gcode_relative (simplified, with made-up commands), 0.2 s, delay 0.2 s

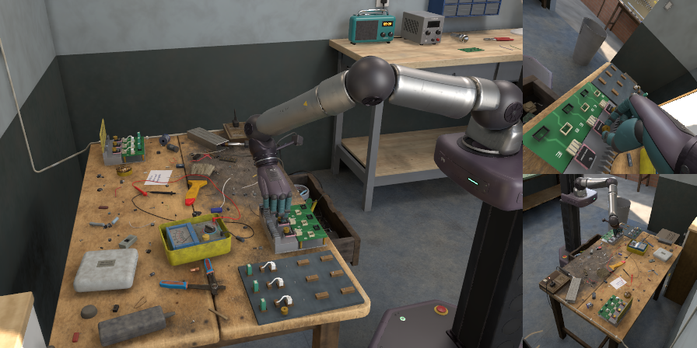R 555 -120 59, 0 0 -100, -11 99 0, 2, tips 14 35 124, 17 59 126, 7 45 70, -10 41 62, -22 41 55. Base. Camera 860 867 714, -22 -86 -46, -97 25 -1

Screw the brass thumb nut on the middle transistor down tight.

G91 G1 X0.0 Y0.0 Z0.0 A0.0 B0.0 C0.0 S9.2
M100 (thumb) -1.3 -3.4 0.1
M100 (index) -0.5 3.3 0.1
